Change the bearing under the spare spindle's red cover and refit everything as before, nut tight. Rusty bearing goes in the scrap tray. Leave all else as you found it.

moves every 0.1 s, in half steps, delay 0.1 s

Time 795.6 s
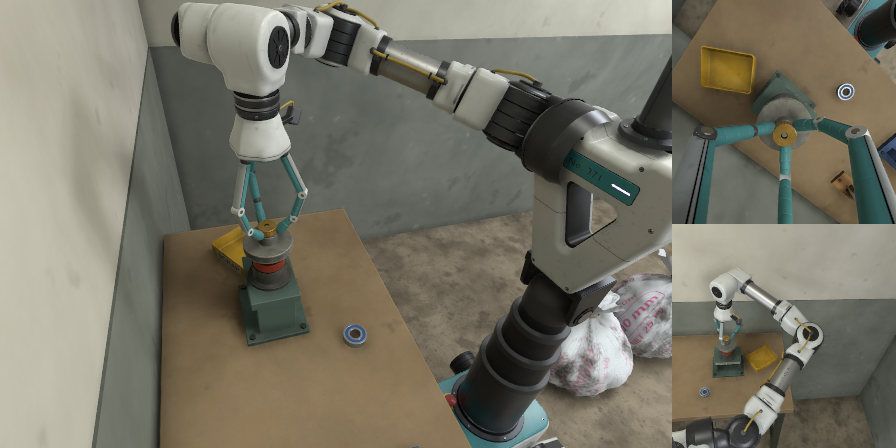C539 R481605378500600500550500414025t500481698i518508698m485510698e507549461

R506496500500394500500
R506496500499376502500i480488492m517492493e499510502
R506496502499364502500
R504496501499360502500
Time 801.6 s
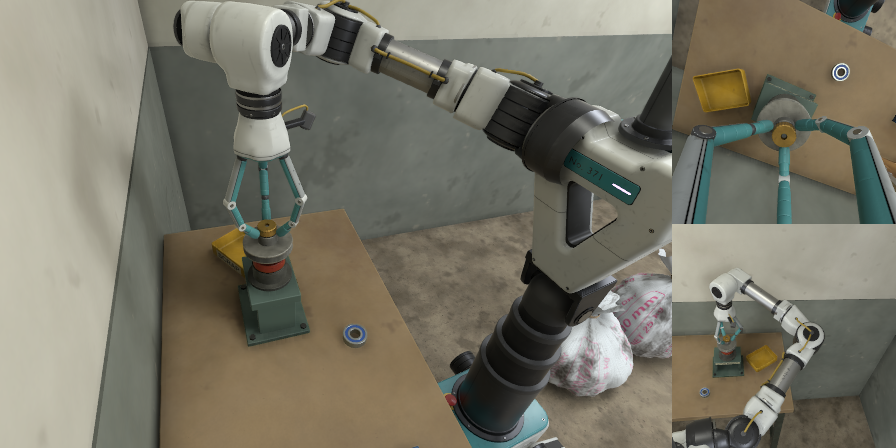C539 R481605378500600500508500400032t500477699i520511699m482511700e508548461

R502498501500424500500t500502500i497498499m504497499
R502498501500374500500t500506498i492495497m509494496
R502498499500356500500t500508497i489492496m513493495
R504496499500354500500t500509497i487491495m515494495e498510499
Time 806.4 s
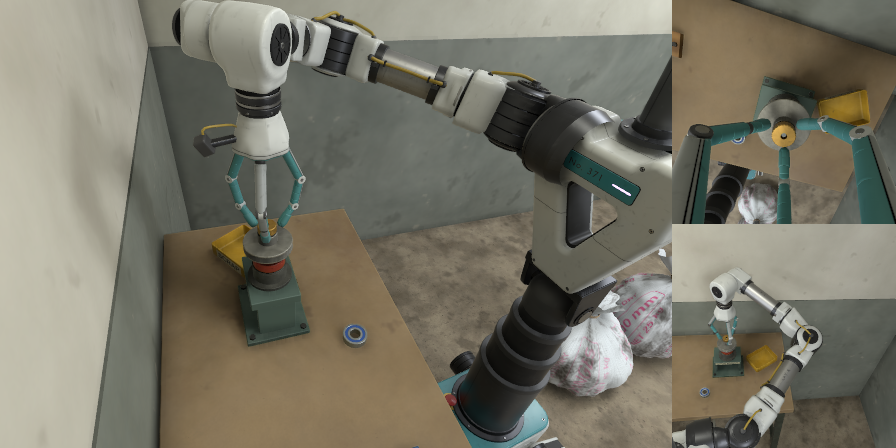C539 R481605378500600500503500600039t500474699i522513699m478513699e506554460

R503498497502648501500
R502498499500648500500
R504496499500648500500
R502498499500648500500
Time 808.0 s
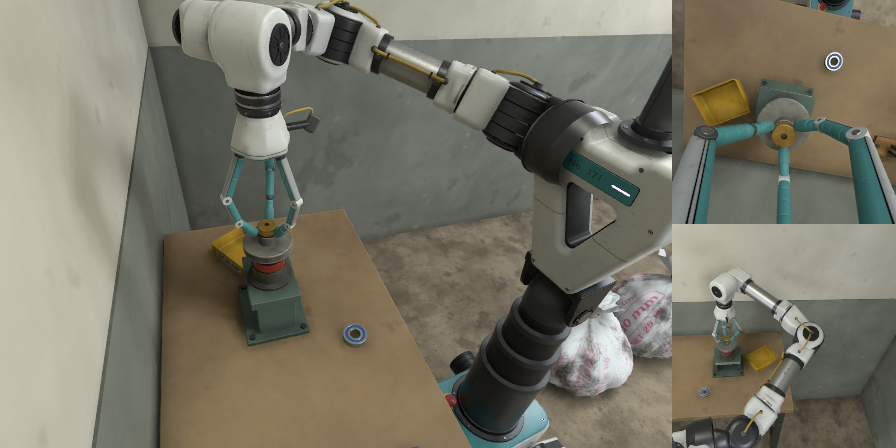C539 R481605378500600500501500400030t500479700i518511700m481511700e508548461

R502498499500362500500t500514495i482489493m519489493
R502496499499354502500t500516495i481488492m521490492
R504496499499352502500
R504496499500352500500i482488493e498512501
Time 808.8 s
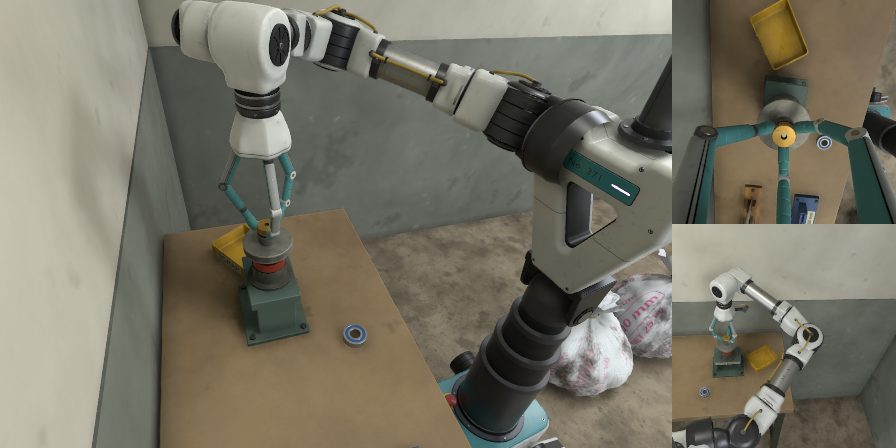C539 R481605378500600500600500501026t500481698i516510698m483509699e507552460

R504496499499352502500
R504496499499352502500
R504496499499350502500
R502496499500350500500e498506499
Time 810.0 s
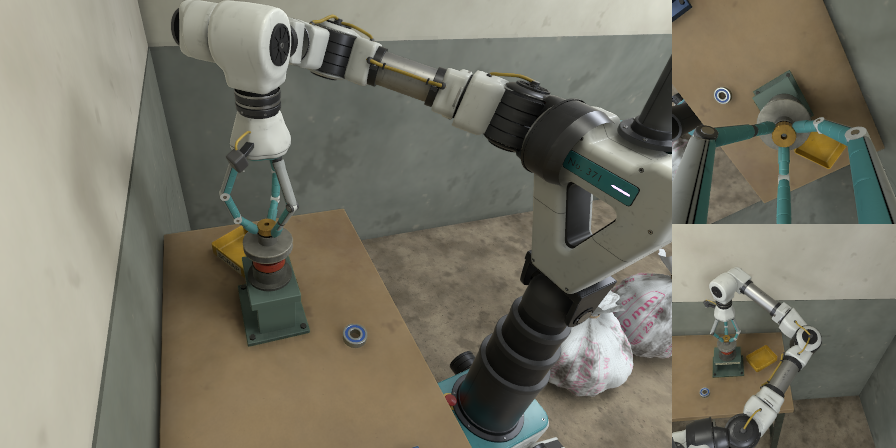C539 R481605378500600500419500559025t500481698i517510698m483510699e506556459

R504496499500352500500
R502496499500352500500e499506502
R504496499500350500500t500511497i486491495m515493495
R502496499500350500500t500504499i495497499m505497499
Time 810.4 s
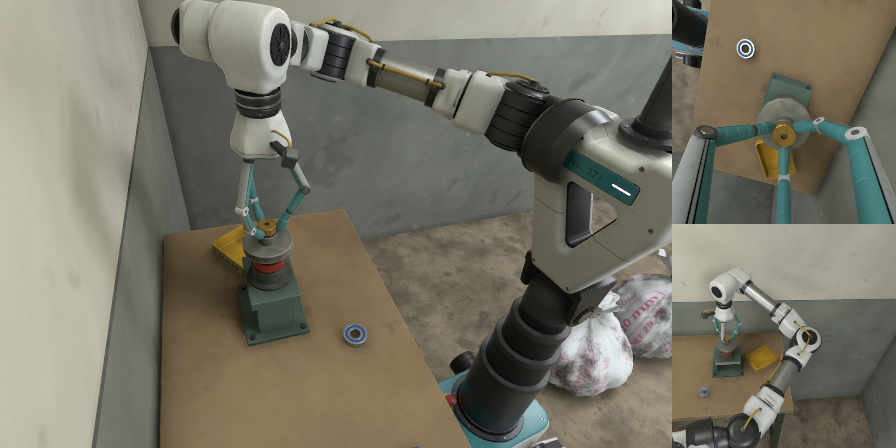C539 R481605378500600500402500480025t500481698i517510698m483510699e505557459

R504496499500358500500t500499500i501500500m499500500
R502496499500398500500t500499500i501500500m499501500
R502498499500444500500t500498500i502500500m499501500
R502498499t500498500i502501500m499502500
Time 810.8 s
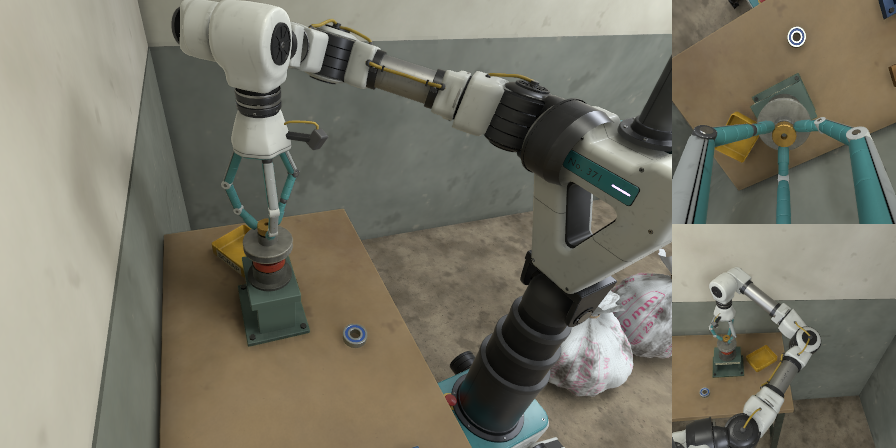C539 R481604378500600500440500420029t500479699i518511699m481510699e505558459

Rt500497500i502501500m498502500
Ri502501500m497502500
Rt500498500i502501500
R504496499500524500500t500498501i502501500m498501500
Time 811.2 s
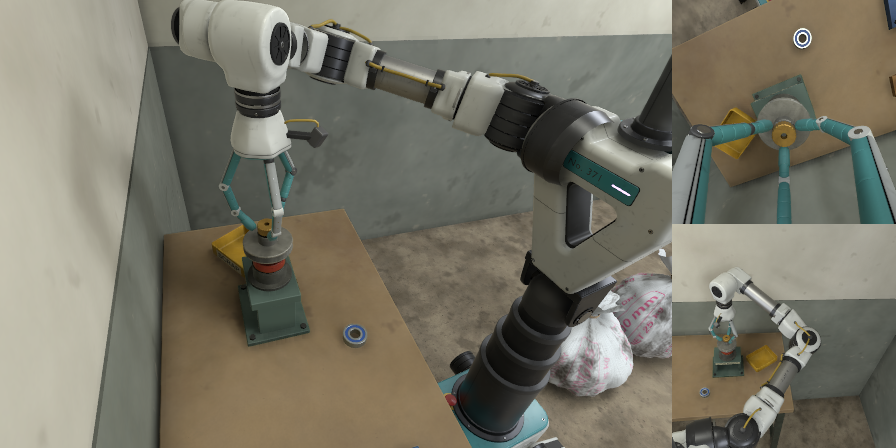C539 R481605378500600500444500417035t500476699i521512699m479512699e505558459

R504494499500570500500e503494505
R504494499500612500500
R502494499500636500500
R502496499500644500500
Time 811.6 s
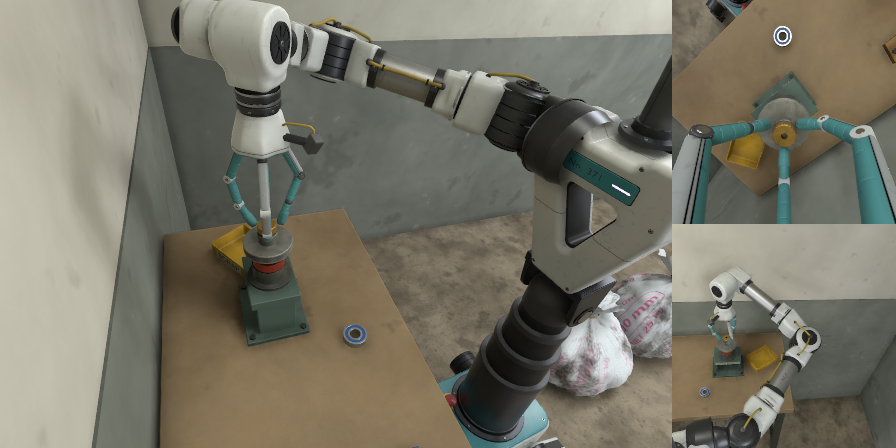C539 R481604378500600500416500445039t500474700i522513699m478513699e505557459

R502498499500648500500e503494505
R502498499500648500500
R504498499500648500500
R504498499500648500500
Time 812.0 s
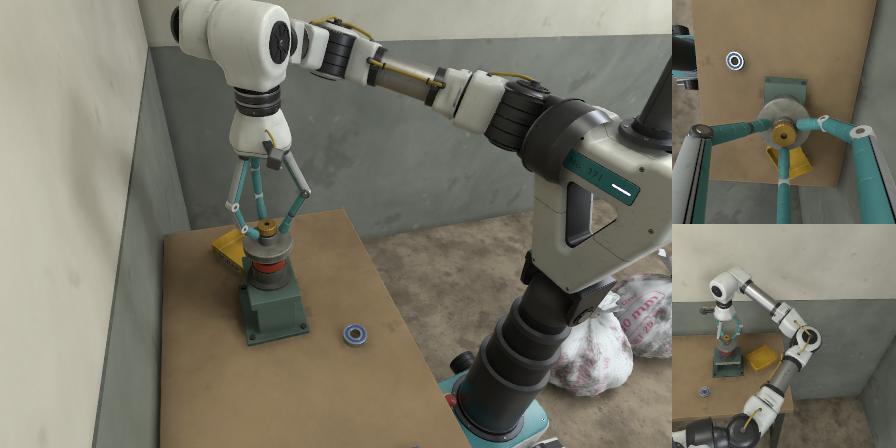C539 R481604378500600500403500524039t500474700i522513699m477513699e506556459

R502498499502648501500e504492507
R502498499502648501500
R502496499502648501500
R504496499500648500500
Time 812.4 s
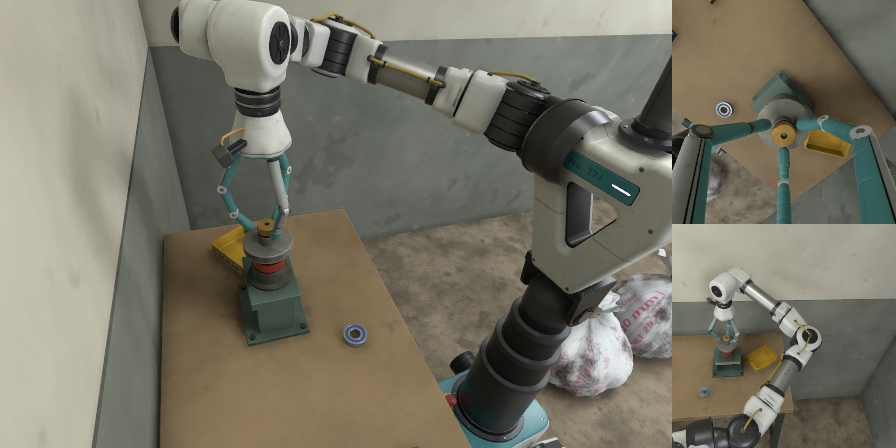C539 R481604378500600500453500588039t500474700i522513699m477513699e506555459

R504498499499648502500
R502498499499648502500e504490507
R502498499500648500500
R502496499500648500500
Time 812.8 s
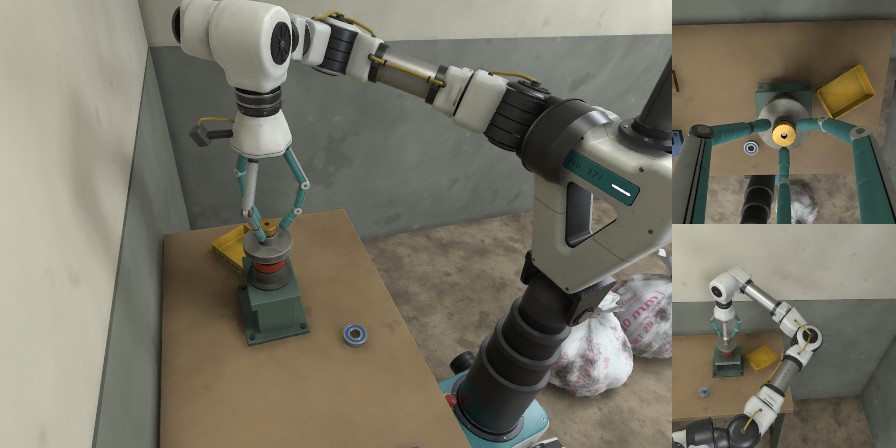C539 R481604378500600500533500594039t500474700i522513699m477513699e506554460

R504498499500650500500
R502498499500648500500
R504498499500648500500
R502496499500648500500
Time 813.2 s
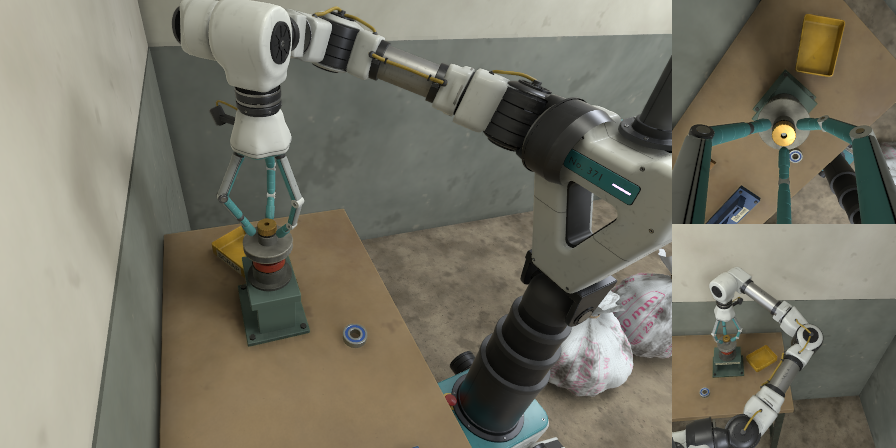C539 R481604378500600500592500538039t500474700i522513699m477513699e507552460

R502496499502648501500e505488505
R502496499502648501500
R504496499500648500500
R504498499500648500500
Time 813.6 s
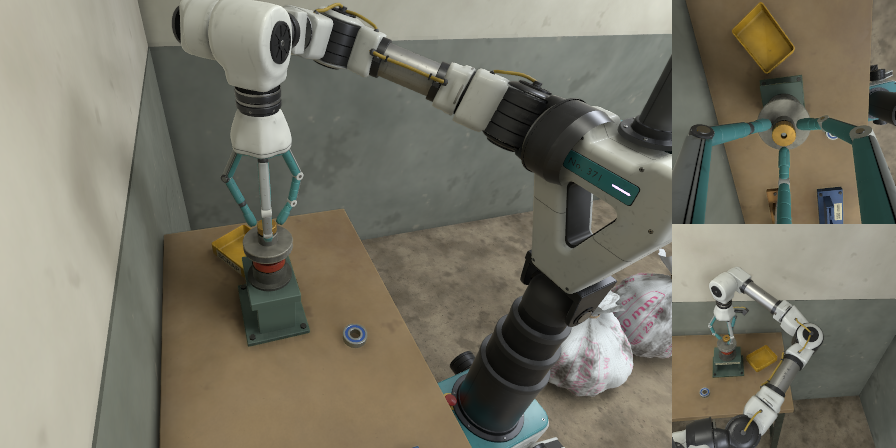C539 R481604378500600500590500457039t500474700i522513699m477513699e507551460

R502498499500648500500e505490505
R502498499500648500500t500505500i496498500m504497500
R502498499500648500500
Rt500505500m504498500
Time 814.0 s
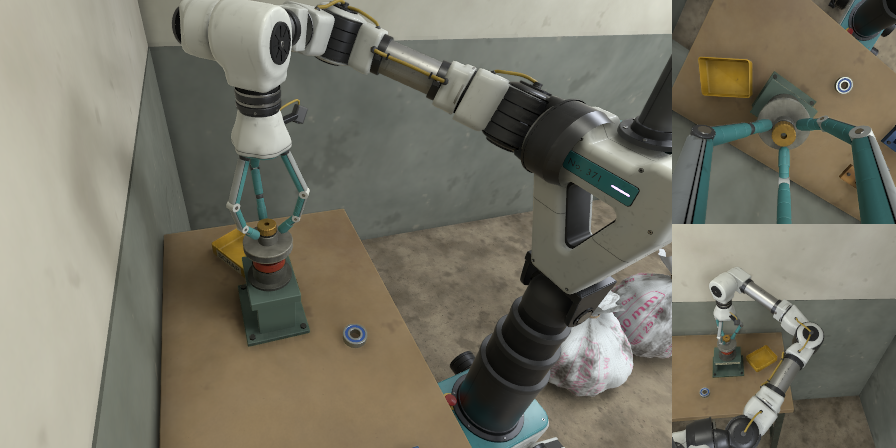C539 R481604378500600500529500404034t500477700i520512699m479512699e508549460

R504498501500510500500t500504500i496498500m504498500
R502498499500426500500t500506498i494497498m507496498
R502498499500374500500t500510496i489493496m513492495e498512501
R502498499500356500500t500512496i487491495m516492494
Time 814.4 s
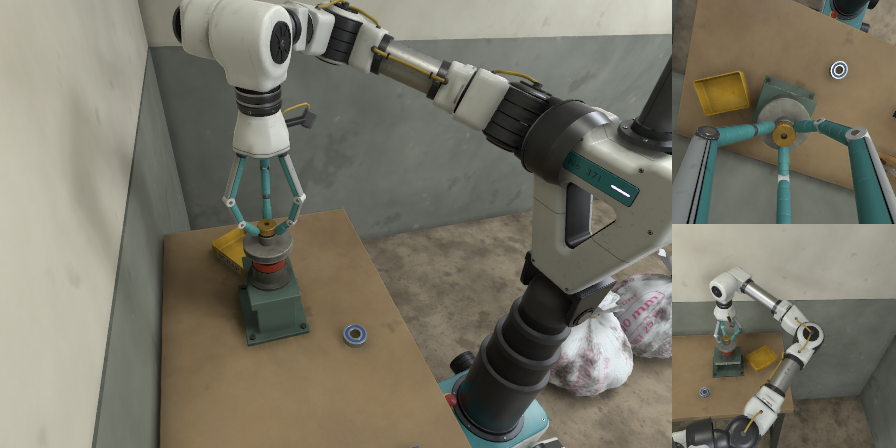C539 R481604378500600500523500403027t500480699i517511699m482510700e508549461

R502496499500352500500
R504496499500352500500i486491495m515492495e498512501
R505496497500352500500t500512496i485491494m516491494
R505496497500352500500
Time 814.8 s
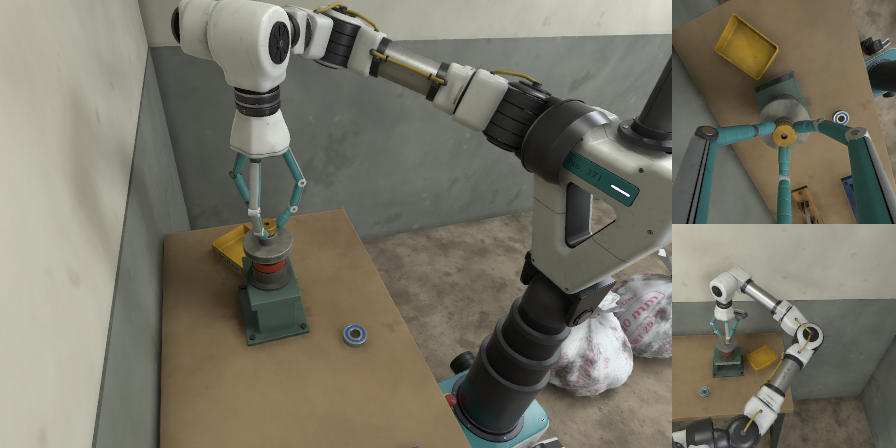C539 R481604378500600500587500451026t500481699i517510699m483510699e507550460

R505496497499352502500e499510502
R504496499500352500500t500514496i483490494m518490493
R504496499500352500500t500515495i482489493m520489492
R504496499500352500500t500513496i485491495m517491494
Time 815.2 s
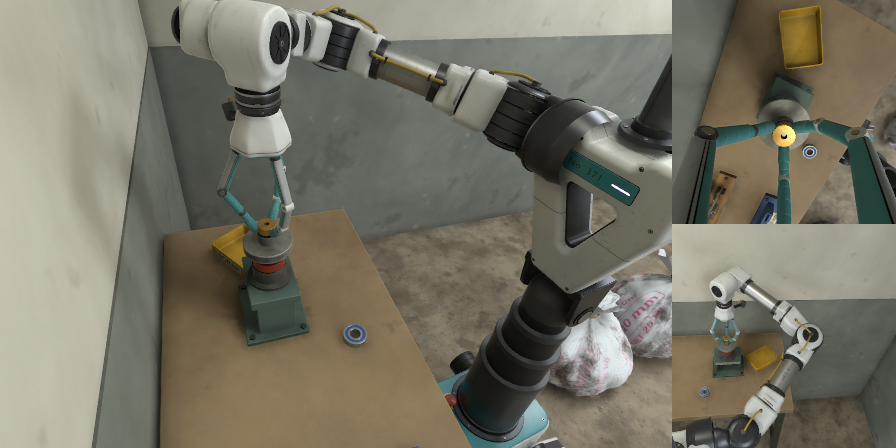C539 R481604378500600500595500531026t500481699i516510698m483509699e507552460

R504496499500352500500t500515495i483490493m519490493e498506501
R504496499500352500500t500513496i485491494m516491494
R504496499500350500500t500511497i487492495m514492495
R504496499500350500500t500513496i485491494m516491494
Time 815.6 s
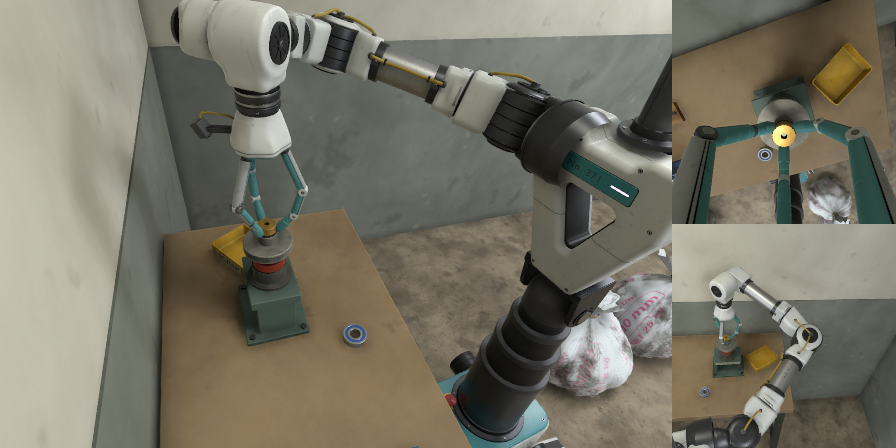C539 R481604378500600500541500591026t500481699i517509698m483510699e506553460

R504496499500352500500t500511497i486492495m514492495
R504496499500352500500t500513496i484491494m516491494e499508502
R504496499500352500500t500511497i486492495m514492495
R504496499498352499500t500510498i487492496m513492496
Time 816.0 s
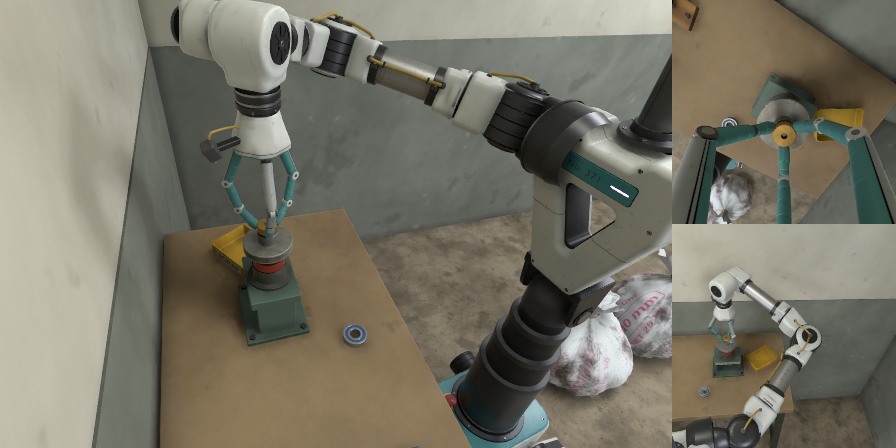C539 R481604378500600501459500591026t500481699i517510698m483510699e506555459

R504496499498352499500t500511497i486492495m514492495
R502496499500352500500t500510497i487492495m513492495
R502494499500352500500e499508502
R502494499500352500500e501496502
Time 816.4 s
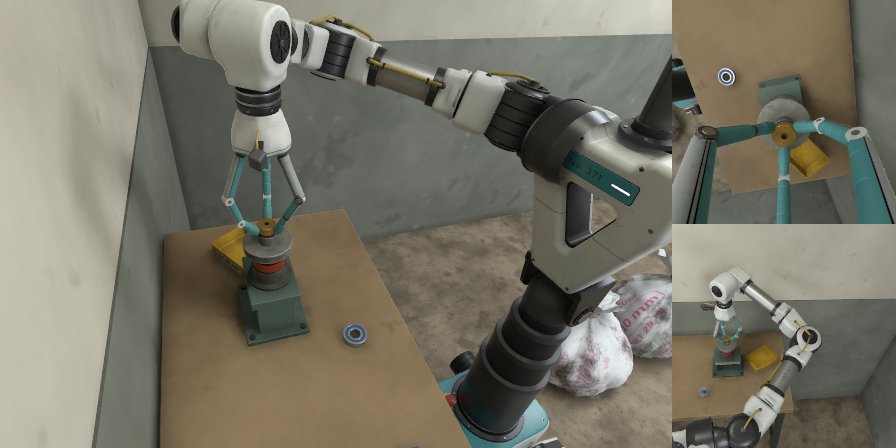C539 R481604378500600500405500531026t500481699i517510699m483510699e506556459

R502492499500352500500e505484505
R502492499500352500500i488492496e505484505
R504490499500352500500
R504490499500376500500t500511497i487491495m515492495
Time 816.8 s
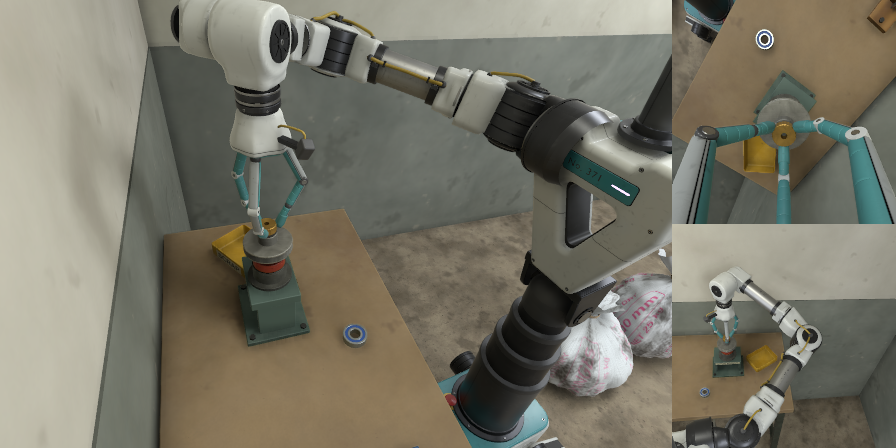C539 R481604378500600500413500450026t500481699i517510699m483510699e506554459

R502490499500420500500t500513496i485490494m517491494
Rt500514495i482489493m519489493
R504492499t500515495i481489492m519489492
hold
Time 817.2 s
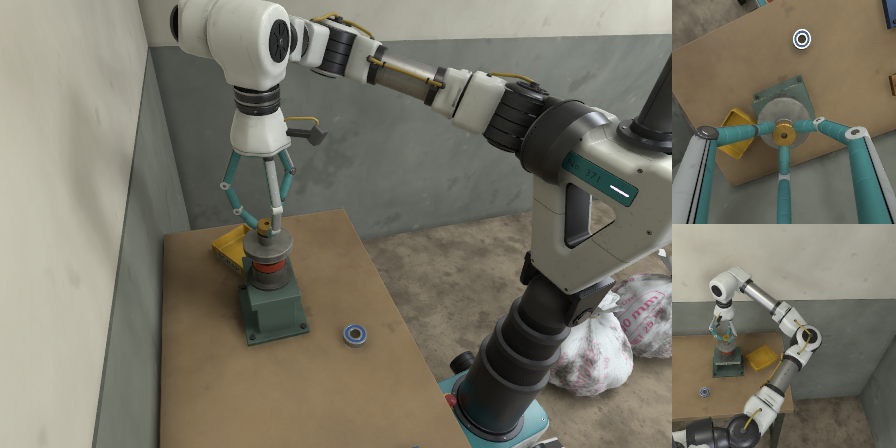C539 R481604378500600500443500418026t500481699i517509699m483510699e506555459

hold
R504494499499504502500t500511497i486491495m515491495
R504498499499514502500t500504499i495497499m505497499
R504498499500550500500t500499500i501500500m499500500
R502498499500588500500t500499500i501501500m499500500
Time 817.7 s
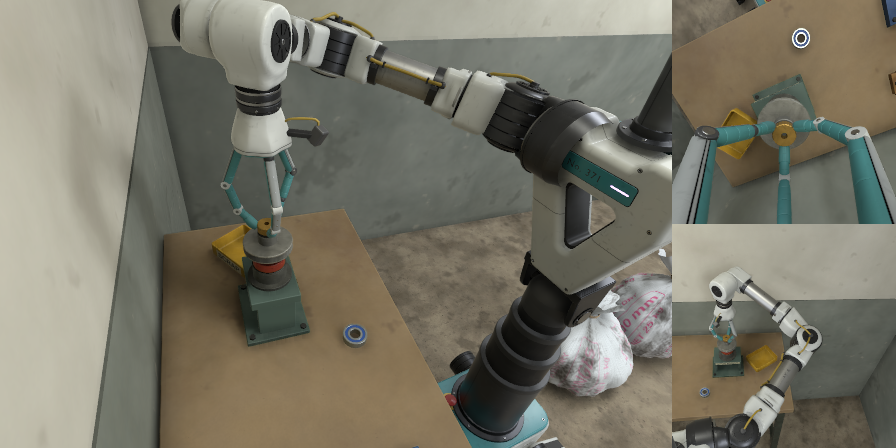C539 R481604378500600500440500420027t500481699i518510699m483511699e506555460

R502498499500622500500t500498500i501501500m498500500
R502500499500638500500t500498500i502502500m498501500e503494505
R502500499500646500500t500496500i503502500m497501500
R502498499500648500500
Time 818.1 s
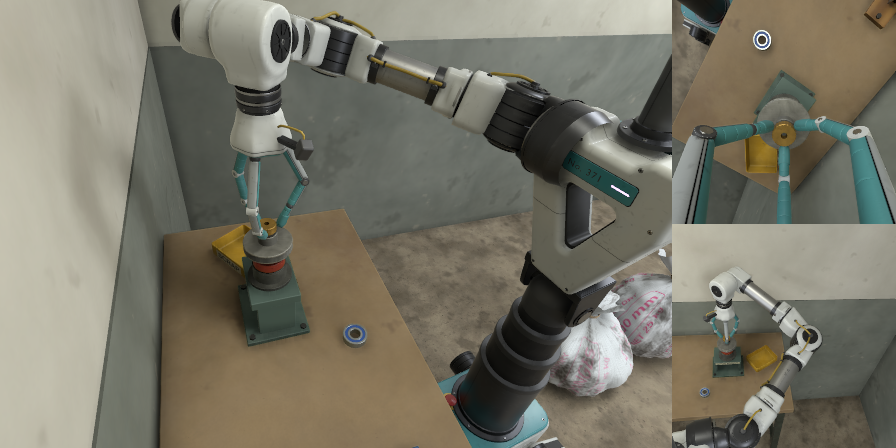C539 R481604378500600500404500473032t500478699i520511699m480512700e506554460

R502498499500648500500t500497500m498501500
R504498499500648500500i501501500e502490507
R504498499500648500500m499501500
R504496499500648500500
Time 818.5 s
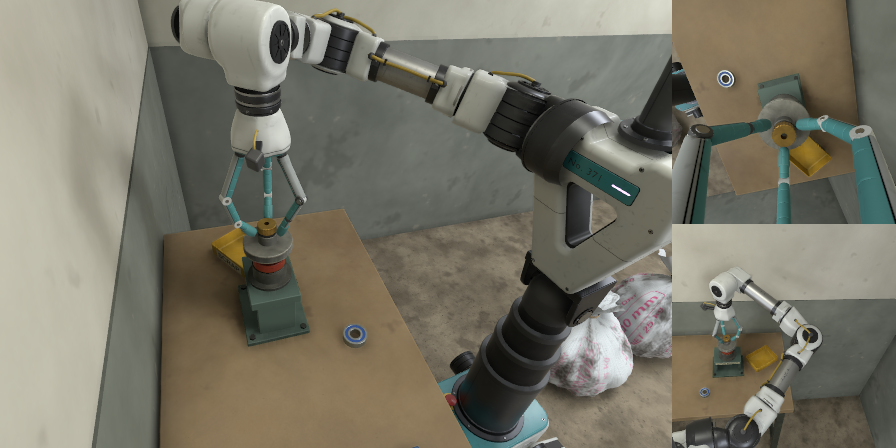C539 R481604378500600500415500553038t500474699i522513699m478513700e506553460

R502496499500648500500m499500500
R502498499500648500500e505492505
R502498499500648500500
R504496499502648501500
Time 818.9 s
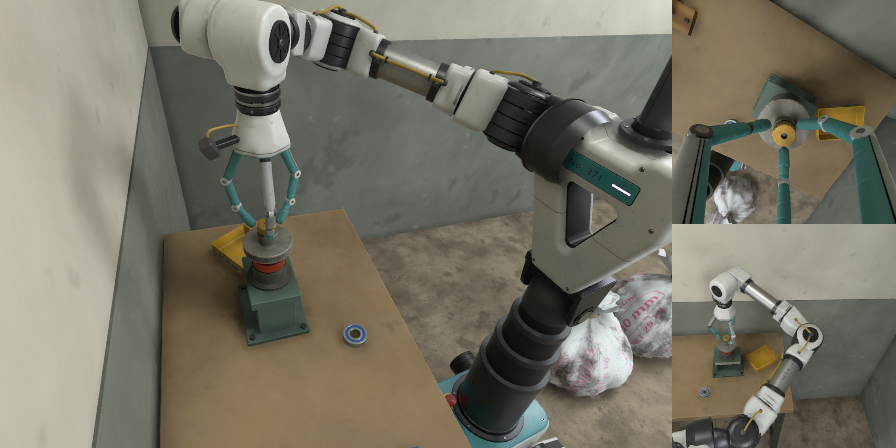C539 R481604378500600500482500598039t500474699i523513699m477513700e507551460

R504498499502648501500
R502496499502648501500e505488505
R502498499500648500500
R502496499499648502500
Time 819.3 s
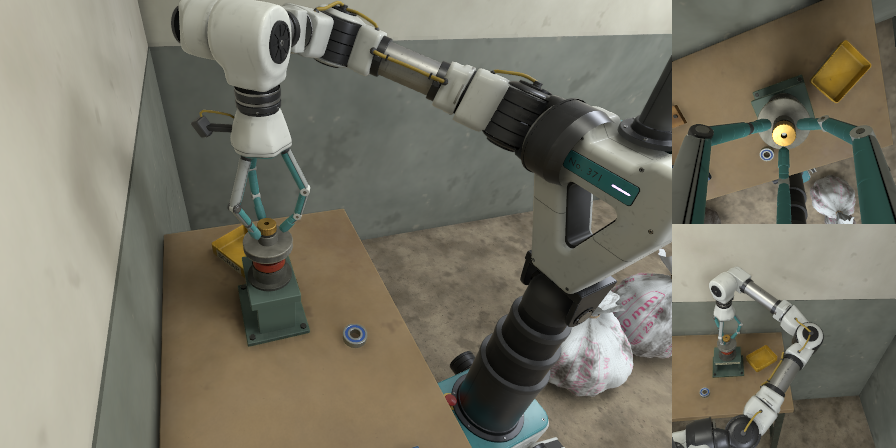C539 R481604378500600500561500579039t500474699i523513699m477513700e507550460

R502498499499648502500
R502498499500648500500
R502498499500648500500e505488503
R504496499500648500500
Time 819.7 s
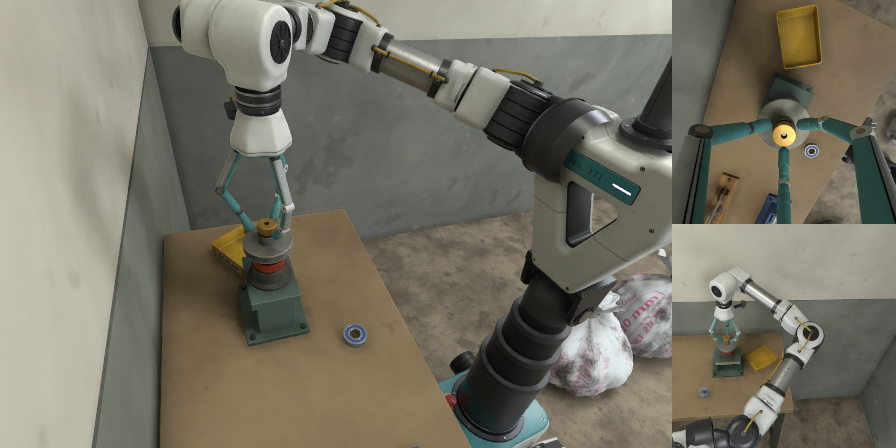C539 R481604378500600500600500508039t500474699i523513699m477513700e508548461

R502496499500648500500
R504496499500648500500
R504498499500648500500
R502498499500648500500t500502500i498499500m503499500e504488501
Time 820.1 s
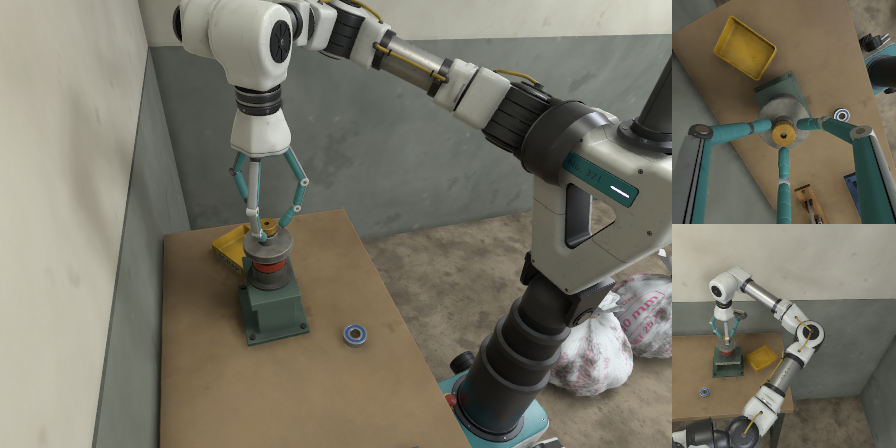C539 R481604378500600500573500431039t500474699i523513699m477513700e509546461

R502498499500648500500t500504500i496498500m505498500
R502498499500634500500m505497500
R504498499500556500500t500504500i496498500m504497500
R502498501500466500500t500500501i500499500m501499499
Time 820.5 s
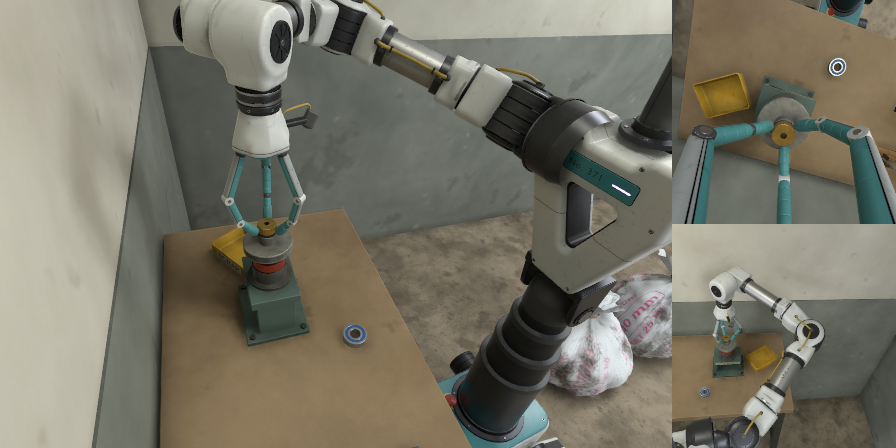C539 R481604378500600500502500400031t500478699i519511699m482511700e509543461

R502496499500394500500t500505498i493496498m508495497e498510501
R502496501500364500500t500509497i490494497m512493496
R504496499500354500500t500507498i491495497m511495497
R504496499500352500500t500507498i490493496m513494496
